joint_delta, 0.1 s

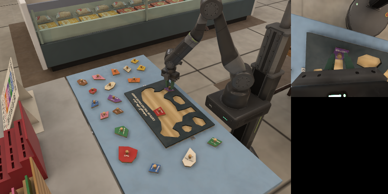R joints 39 38 106 -1 37 -59, 327 -303 37, -1 0 -100, -34 94 0, 28. Torso joints 430. Base. Camera 1024 684 945, -36 -68 -64, -88 47 -1

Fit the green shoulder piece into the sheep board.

R474473485497539533500 B500500500
